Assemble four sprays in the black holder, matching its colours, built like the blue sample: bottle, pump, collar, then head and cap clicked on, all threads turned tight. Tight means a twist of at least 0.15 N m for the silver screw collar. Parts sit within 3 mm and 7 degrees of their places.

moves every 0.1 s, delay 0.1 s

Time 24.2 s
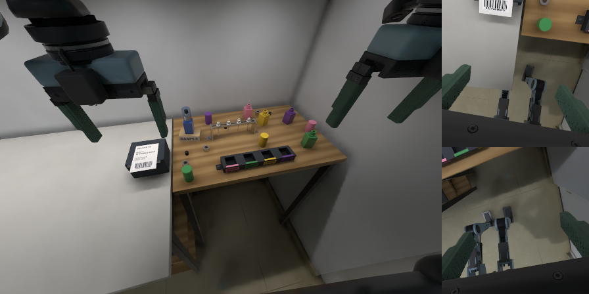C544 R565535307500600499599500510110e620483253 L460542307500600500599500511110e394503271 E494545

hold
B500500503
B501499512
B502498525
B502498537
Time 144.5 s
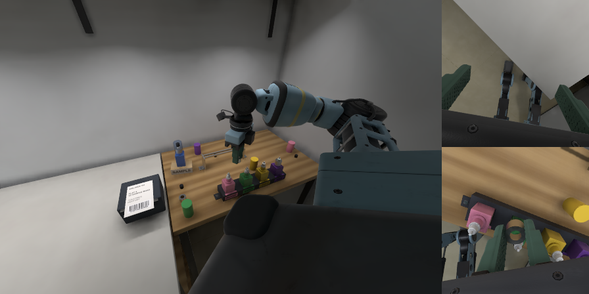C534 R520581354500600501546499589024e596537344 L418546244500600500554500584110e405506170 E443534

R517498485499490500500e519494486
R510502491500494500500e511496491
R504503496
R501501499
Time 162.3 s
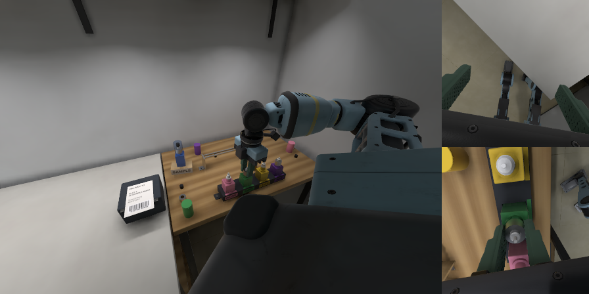C534 R525592349500600500532500405024e602534339 L418546244500600500554500584110e405506170 E443534

R499500500500512500500
hold
R500500500
R500500500500499501510
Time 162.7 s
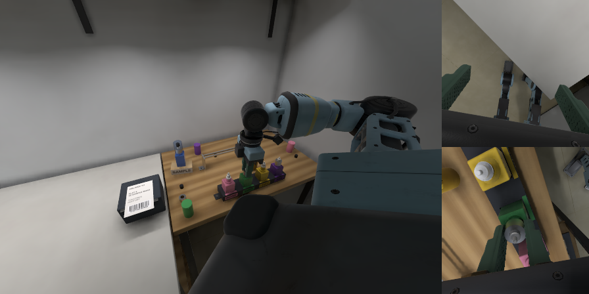C534 R525592349501600500522499402024e602535339 L418546244500600500554500584110e405506170 E443534

hold
hold
hold
R500500500500497500500
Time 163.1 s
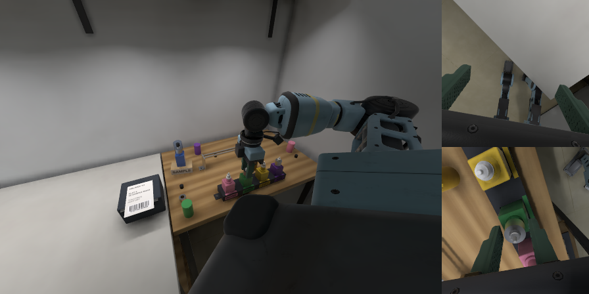C534 R525592349500600500523500403034e602534339 L418546244500600500554500584110e405506170 E443534

R500500500501478500500
R500500500501456499500
R500500500500446499500
R500500500500445500500
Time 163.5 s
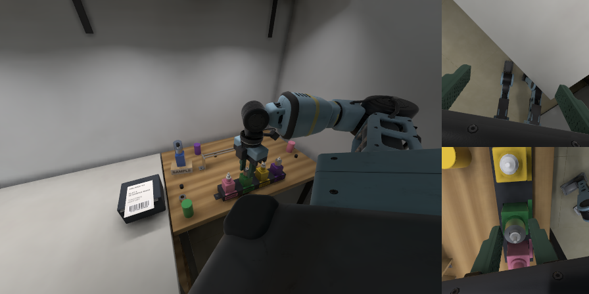C534 R525592349500600500570500428034e602534339 L418546244500600500554500584110e405506170 E443534

R500500500500446500500e500502500
R500500500500445500500
R500500501500445500500
R500500500500445499500
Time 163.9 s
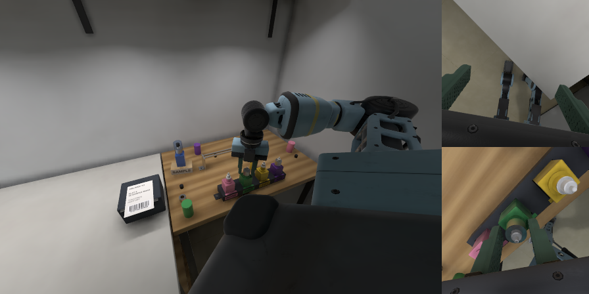C534 R525592350500600500600500502034e602534339 L418546244500600500554500584110e405506170 E443534

R500500500501445499500e500503501
R500500500500445500500
R500500500500445500500
R500500500500445500500
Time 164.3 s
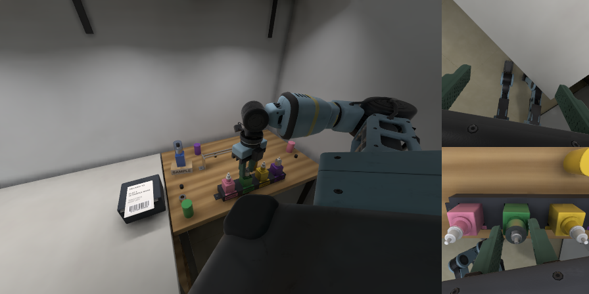C534 R525592350500600500567500575034e602535339 L418546244500600500554500584110e405506170 E443534

R500500500500445500500
R500500500501445500500e499502500
R500500500501445500500
R500500500500445499500
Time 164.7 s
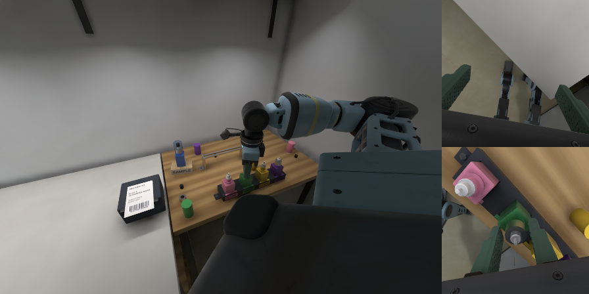C534 R525592350500600500491500600034e602535339 L418546244500600500554500584110e405506170 E443534

R500500500500445499500
R500500500500445500500e500502500
R500500500500445500500
R500500500501445500500
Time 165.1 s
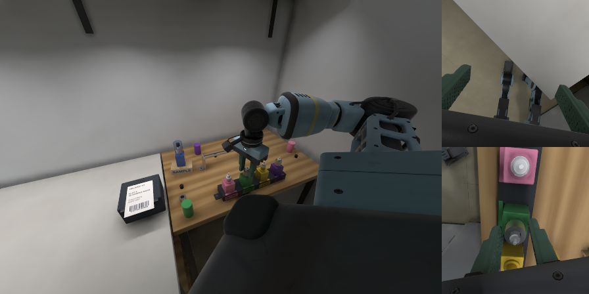C534 R525592350500600500421500561034e602535339 L418546244500600500554500584110e405506170 E443534

R500500500501445500500
R500500500500445500500e500502500
R500500500500445500500
R500500500500445500500
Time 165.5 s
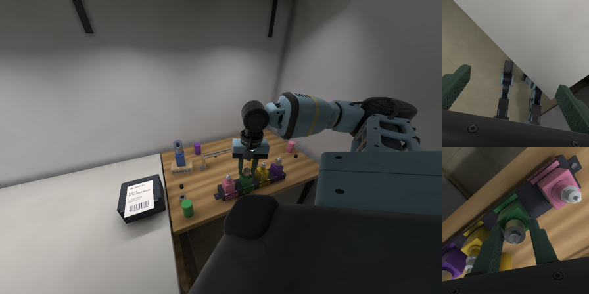C534 R525592350500600500401500483034e602535339 L418546244500600500554500584110e405506170 E443534

R500500500500445500500
R500500500501445500500
R500500500501445500500e501504500
R500500500500448500500
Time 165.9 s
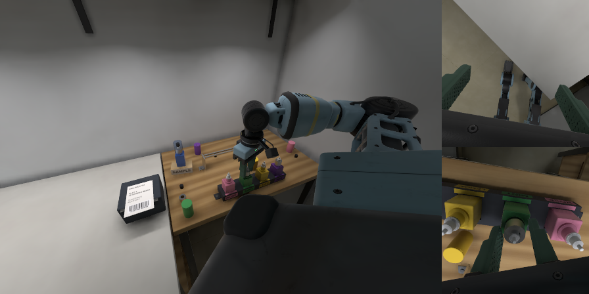C534 R525592350500600500445500416034e602535339 L418546244500600500554500584110e405506170 E443534

R500500500500468500500
R500500500500489500500
R500500500
R500500500500500500466
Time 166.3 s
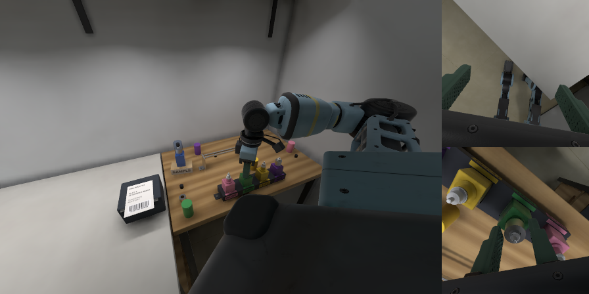C534 R525592350500600500471500404034e602536339 L418546244500600500554500584110e405506170 E443534

hold
hold
hold
R500500500500504500500
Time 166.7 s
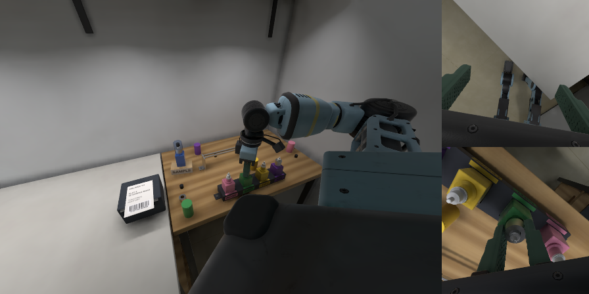C534 R525592350500600500471500404024e602536339 L418546244500600500554500584110e405506170 E443534

R500500500500522500500
R500500500500541500500
R500500500500549500500
R500501500500551500500
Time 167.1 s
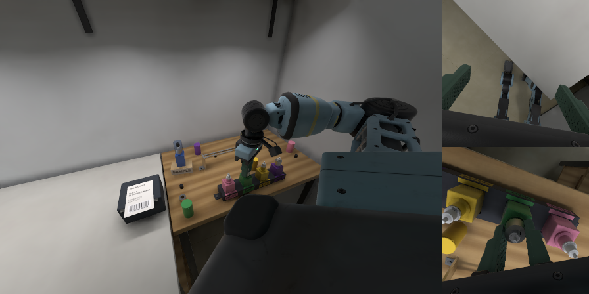C534 R525592350500600500428500430024e602535339 L418546244500600500554500584110e405506170 E443534

R500501500499551500500
R500501500499552500500e499502501
R500501499500552500500
R499501499500552501500
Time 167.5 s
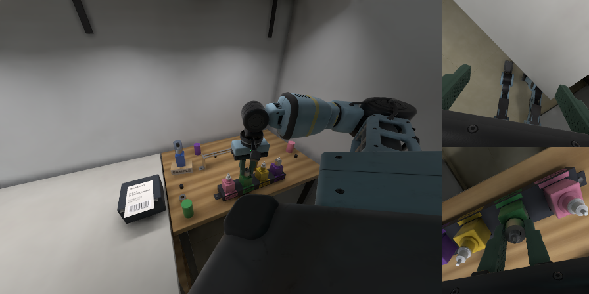C534 R525592350500600500400500500024e602536339 L418546244500600500554500584110e405506170 E443534

R499501499499552501500
R499501499499551501500e500502500
R499501500499551501500
R499501500499552501500
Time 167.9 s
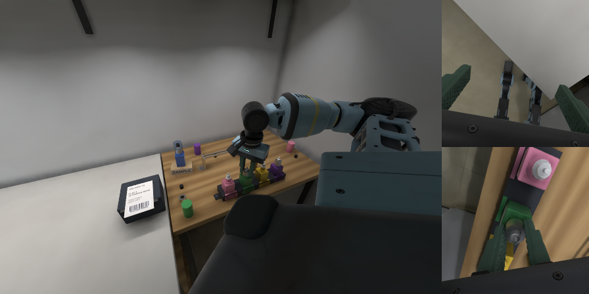C534 R525592350500600500428500570024e602535339 L418546244500600500554500584110e405506170 E443534

R499501500500552501500
R499501500500552500500
R499501500500552501500e500502500
R499501500500552501500
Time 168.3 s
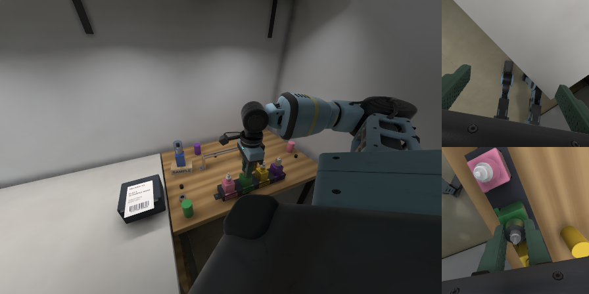C534 R525592350501600500498500600024e602535339 L418546244500600500554500584110e405506170 E443534

R499501500500552501500
R499501500500552501500
R499501500500552501500
R499501500500552501500
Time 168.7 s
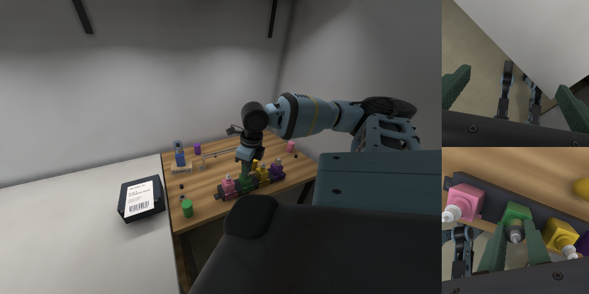C534 R525592350500600500568499573024e602535339 L418546244500600500554500584110e405506170 E443534

R500501500500552501500e501501499
R500501500500552501500
R500501500500551501500
R500501500500551501500
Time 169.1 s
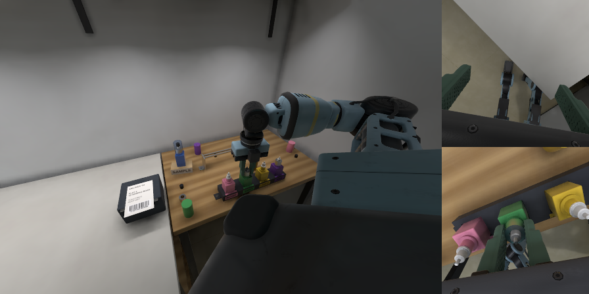C534 R525592349500600500600500504024e602534339 L418546244500600500554500584110e405506170 E443534

R500501501500552501500e499502500
R500501501500550501500
R500501501500540500500
R499501501500531501500
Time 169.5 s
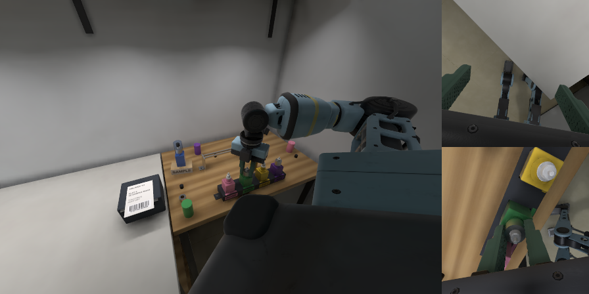C534 R525592349501600500580499440024e602535339 L418546244500600500554500584110e405506170 E443534

R499501501500526501500
R500501500500524501500
R500501500500515500500
R500500500500506500500
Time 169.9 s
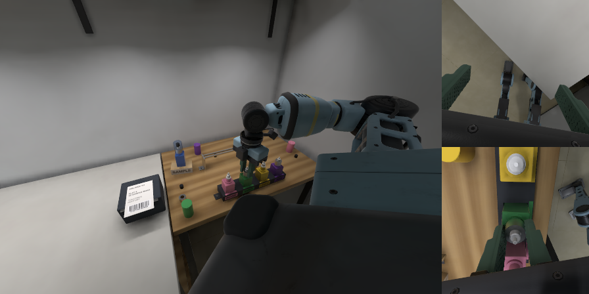C534 R525592349500600500557500418025e602534339 L418546244500600500554500584110e405506170 E443534

hold
hold
R500501501500507500500
R500501501500514500500
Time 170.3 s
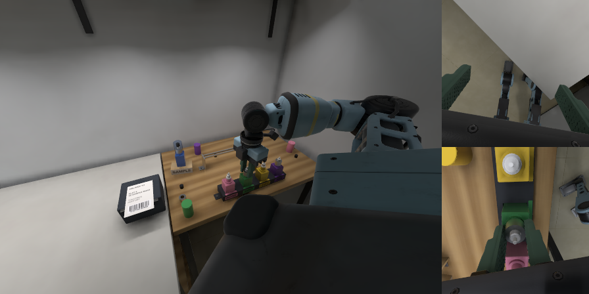C534 R525592350500600500553500415024e602534339 L418546244500600500554500584110e405506170 E443534

R500501500500517500500
R500501500500516500500
R500500500500510500500
hold
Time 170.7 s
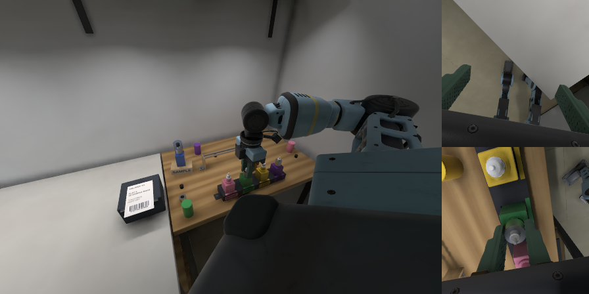C534 R525592349500600500535500406024e602534339 L418546244500600500554500584110e405506170 E443534

hold
R500500500500501500510
hold
hold
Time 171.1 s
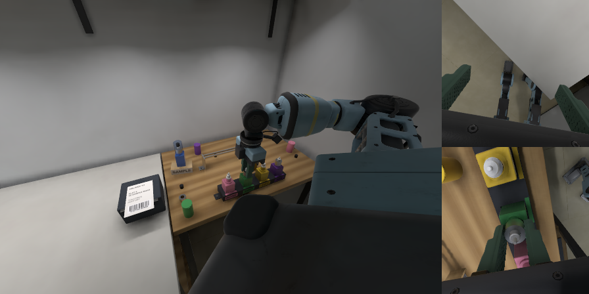C534 R525592349500600500535500406034e602534339 L418546244500600500554500584110e405506170 E443534

hold
R500499500
R499494500
R498487500500499500500
R494478499500495500500
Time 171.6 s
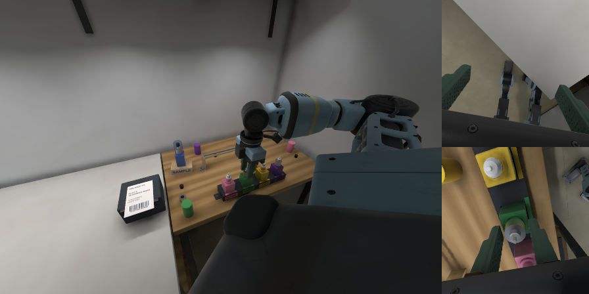C534 R525591349500600500534500406034e602534339 L418546244500600500554500584110e405506170 E443534

R489472497500491500510
R484475495500486500500
R480482494500483500500
R477489494500482500500
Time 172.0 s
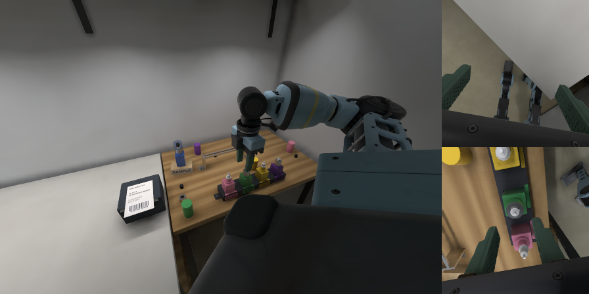C534 R520580348500600500549500413044e595537345 L418546244500600500554500584110e405506170 E443534

R477493495500482500500
R477496495500482500500
R478499494501481500500
R478501494501481500500
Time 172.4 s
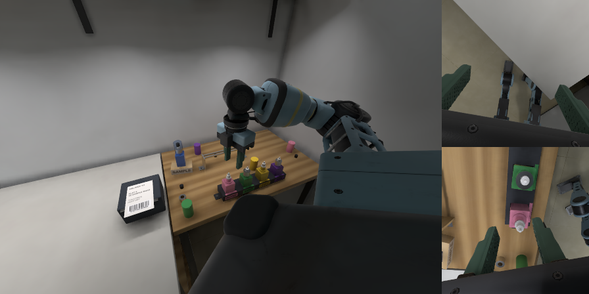C534 R510577346500600500571500429044e583543351 L418546244500600500554500584110e405506170 E443534

R477503494500482500500e473507511
R477505494500482500500
R477505494500481500500
R478506494500481500500
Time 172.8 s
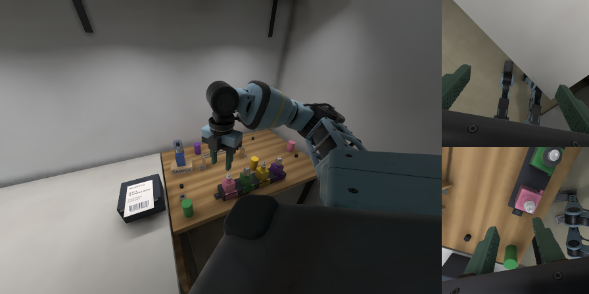C534 R500578343500600500588500452044e572546356 L418545244500600500554500584110e405506170 E443534

R477508494500482500500
R477509494500482500500
R477510494500481500500
R478511494500481500500
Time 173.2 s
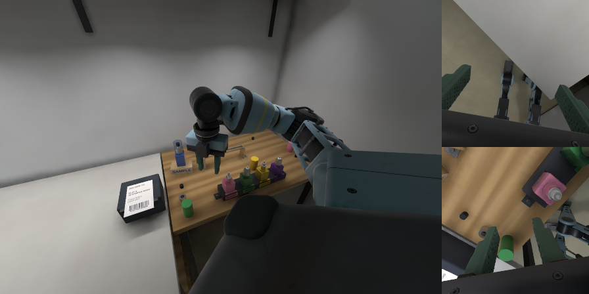C534 R490582340500600500598500478044e561549358 L418545244500600500554500584110e405506170 E443534

R478512494500482500500
R478513494500482500500
R477514494500482500500
R477516495501482501500
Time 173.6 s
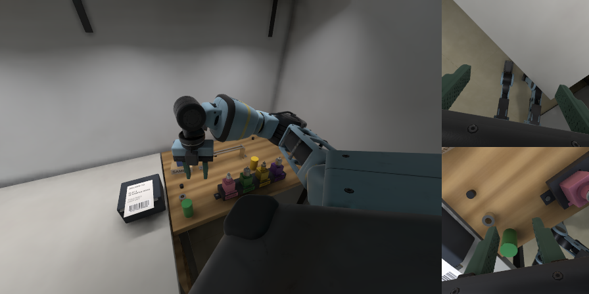C534 R480587338501600500600499506044e550554358 L418545244500600500554500584110e405506170 E443534

R478518495501482501500
R479521494500483500500
R481522495500485500500
R487520497500490500500
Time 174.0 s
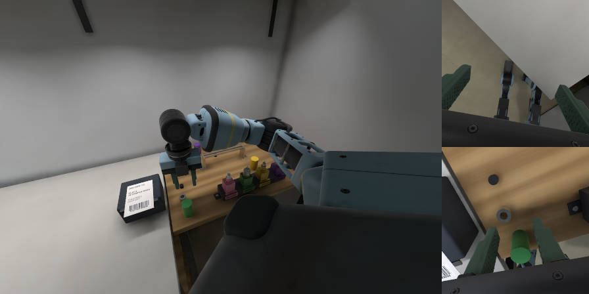C534 R471595335500600500595500532044e542558357 L418545244500600500554500584110e405506170 E443534

R494515498500494500500
R498508500
hold
hold
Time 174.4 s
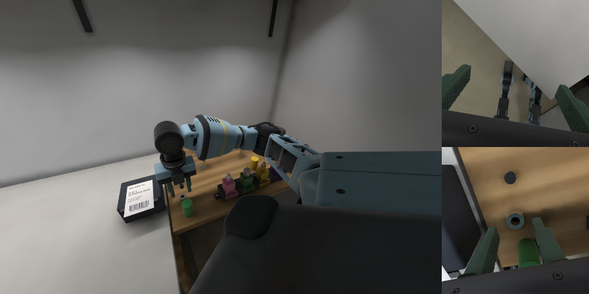C534 R468601335500600500592500539044e541560357 L418545244500600500554500584110e405506170 E443534

hold
R500503499
R500506499
R500512500
R500516501
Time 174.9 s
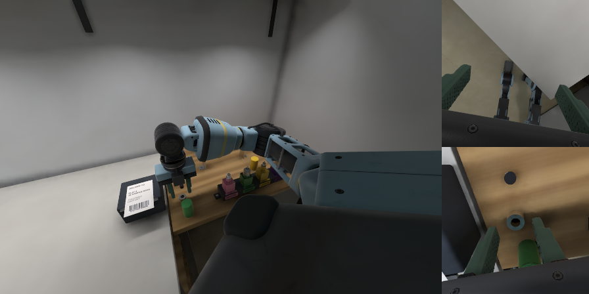C534 R468603335500600500592500539044e541561356 L418545244500600500554500584110e405506170 E443534

R500516500
R501513500
R500508500
R500504500
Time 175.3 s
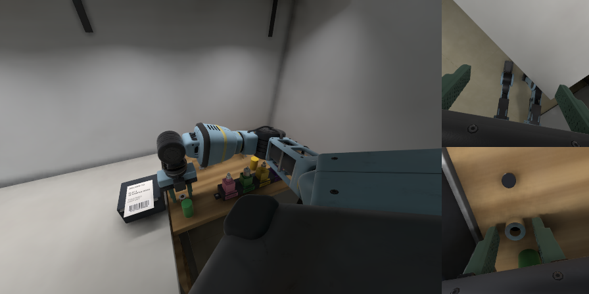C534 R469609335500600500592500539044e542564356 L418545244500600500554500584110e405506170 E443534

hold
hold
R500500500500500500460
R500500500500500500460
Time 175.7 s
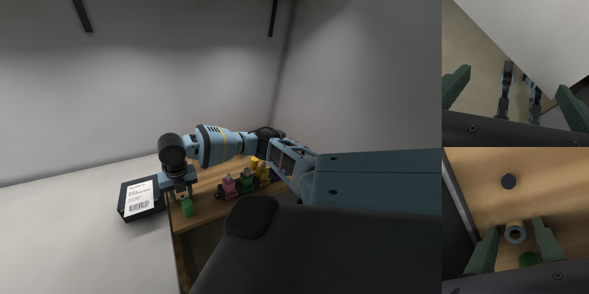C534 R469610335500600500592500539037e542564356 L418545244500600500554500584110e405506170 E443534

R500500500500500500463
hold
hold
hold
R501495501
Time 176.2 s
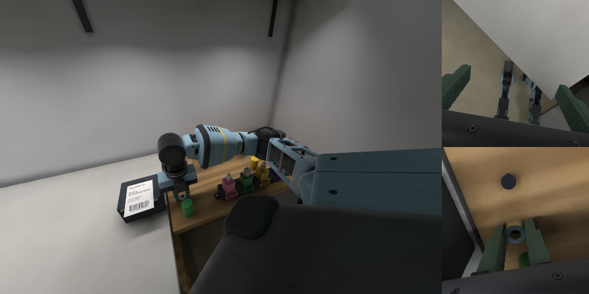C534 R469610335500600500592500539024e542564356 L418545244500600500554500584110e405506170 E443534

R503488503500498500500
R510478509500494501500
R517471515500489500500
R524469518500485500500
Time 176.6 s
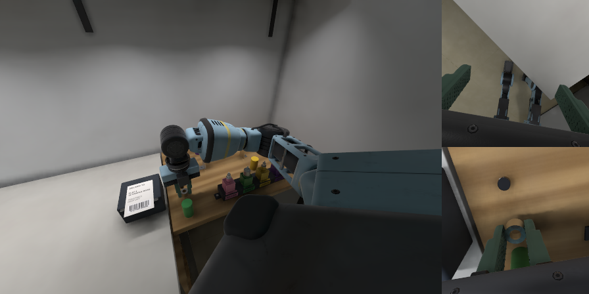C534 R473601339500600500588500547024e547560357 L418545244500600500554500584110e405506170 E443534

R528471518500483500500e531478503
R531474515500483499500e532480501
R532476512500483499500
R532479507500482499500
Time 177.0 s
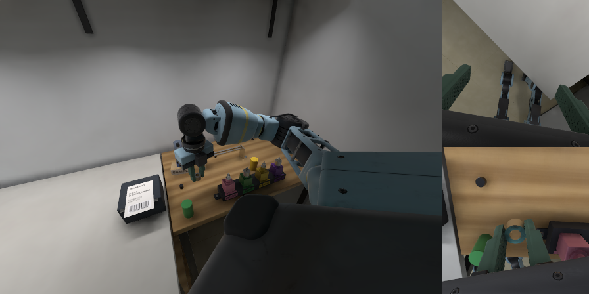C534 R485590345500600500573500568024e560552358 L418546244500600500554500584110e405506170 E443534

R533480504500482500500
R534483500500482500500
R533485496500483499500
R531488493500484499500
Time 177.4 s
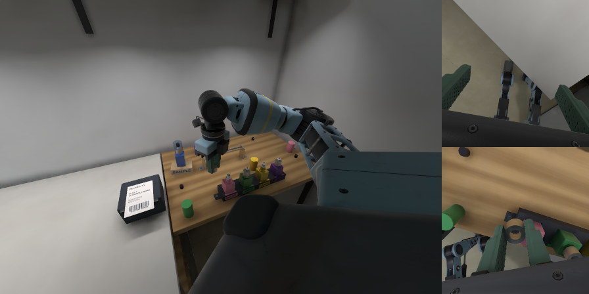C534 R500582345500600500552500585024e574546355 L418546244500600500554500584110e405506170 E443534

R528492492500486499500
R520498493500490500500
R512502495500494500500
R505503497
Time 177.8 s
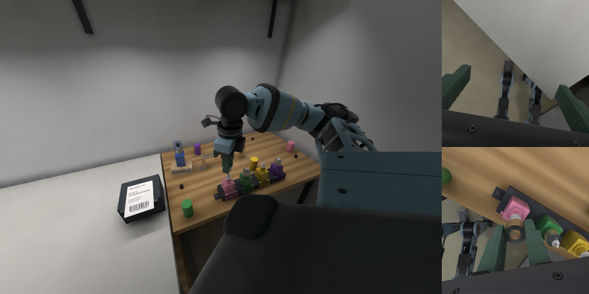C534 R509581342500600500538500592024e584543351 L418546244500600500554500584110e405506170 E443534

hold
R500500500
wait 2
R499502501
R499505502
